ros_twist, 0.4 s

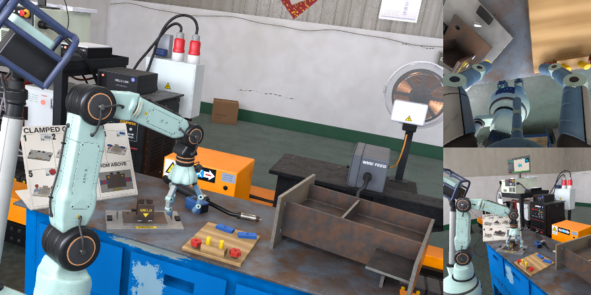R 323 -143 1021, 1 2 -100, -63 -78 -2, 89, tips 0 -57 147, 43 25 147, -44 25 147. Base. Camera -982 -718 1624, 91 32 -26, 36 -92 13

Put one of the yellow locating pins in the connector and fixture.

twist: {linear: {x: -0.039, y: -0.210, z: -0.003}, angular: {x: -0.01, y: 0.01, z: 0.40}}
gripper: {position: 0.058}
thumb: {thumb_x: 0.000, thumb_y: 0.028, thumb_z: 0.000}
index: {index_x: -0.028, index_y: -0.017, index_z: 0.000}
middle: {middle_x: 0.031, middle_y: -0.017, middle_z: 0.000}
cmd_vel: {linear: {x: 0.000, y: 0.000}, angular: {z: 0.000}}
